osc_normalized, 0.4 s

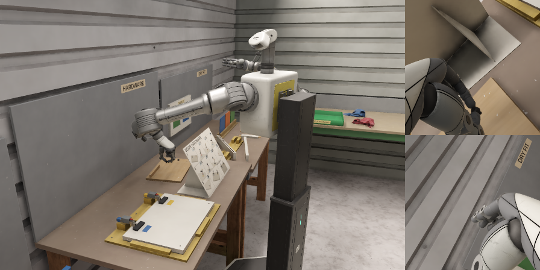R 535 -384 620, 62 77 11, 78 -62 -4, 104, tips 9 -10 133, 25 112 135, 7 113 135, -11 113 131. L 540 202 111, 21 -14 -97, 92 36 15, 0, tips 18 -39 122, 19 -64 123, 7 -47 75, -11 -44 66. Base. Camera -648 1398 809, 59 -75 -31, -79 -61 0

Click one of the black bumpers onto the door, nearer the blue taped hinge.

[-0.002, 0.001, 0.001, 0.000, 0.000, 0.000, -1.00, 0.000, 0.000, 0.000, 0.000, 0.000, 0.000, 0.000, 0.000, 0.000, 0.000, 0.000, 0.000, -0.322, 0.481, 0.040, 0.104, -0.003, -0.220, 0.99, 0.000, 0.000, 0.000, 0.000, 0.000, 0.000, 0.000, 0.000, 0.000, 0.000, 0.000, 0.000, 0.000, 0.000, 0.000]
